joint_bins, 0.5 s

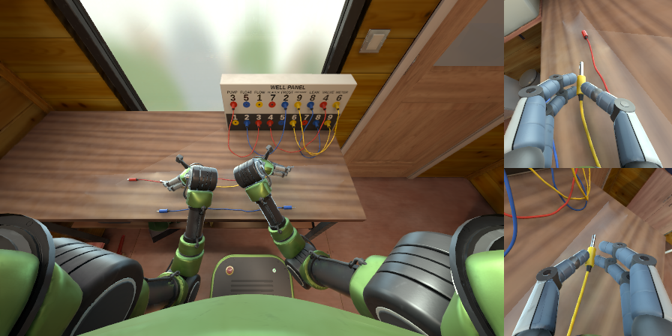R joints -38 7 122 -39 -96 136, 493 -127 54, 30 -78 -55, -74 -55 38, 9, tips 0 -7 145, 12 24 147, -12 14 148. L joints -15 -6 136 -36 -94 131, 431 313 53, 6 84 -55, 87 -31 -38, 4, tips 0 -2 143, 12 -25 146, -12 -21 150. Torso joints 445. Base. Head 0 56. Camera 103 1 638, 56 0 -83, 0 -100 0

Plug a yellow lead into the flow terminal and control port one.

128 128 128 128 128 127 0 128 128 128 128 128 128 128 128 128 128 127 129 129 128 127 0 128 128 128 128 128 128 128 128 128 128 128 128 128 128 128
